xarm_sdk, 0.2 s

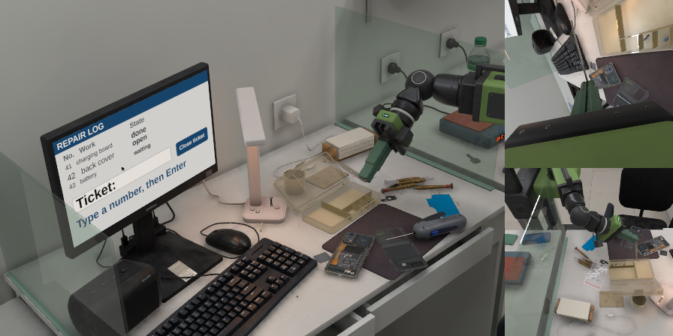R 447 -477 136, 81 9 -57, -58 0 -82, 1. Camera 1571 524 1010, -54 -68 -49, -76 65 -5
arm.set_servo_cartesian([447.4, -477.1, 135.6, -125.1, 3.0, -85.7])
arm.set_gripper_position(10)

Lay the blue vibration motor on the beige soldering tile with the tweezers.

arm.set_servo_cartesian([448.3, -476.9, 148.6, -125.8, 3.0, -85.8])
arm.set_gripper_position(20)
